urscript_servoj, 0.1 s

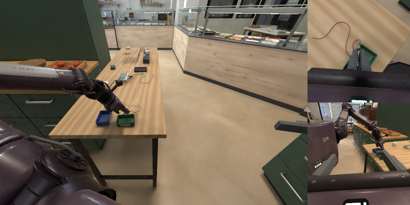R joints 53 63 -30 119 -42 63 -108, 352 -73 312, -38 92 -7, 92 38 11, 110. L joints 27 129 -49 122 -23 19 -82, 414 466 74, 53 -16 -84, -28 -96 0, 7. Torso joints 626. Camera 122 54 500, 63 49 -61, 61 -79 0
servoj([0.9243, 1.1050, -0.5278, 2.0824, -0.7406, 1.1080, -1.8898]) # right
rq_move(0) # right
servoj([0.4726, 2.2462, -0.8606, 2.1206, -0.4007, 0.3373, -1.4235]) # left
rq_move(239) # left
set_torso([0.626])

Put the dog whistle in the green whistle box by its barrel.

servoj([0.4905, 2.2904, -0.9408, 2.1079, -0.3439, 0.4554, -1.5700]) # left
rq_move(245) # left
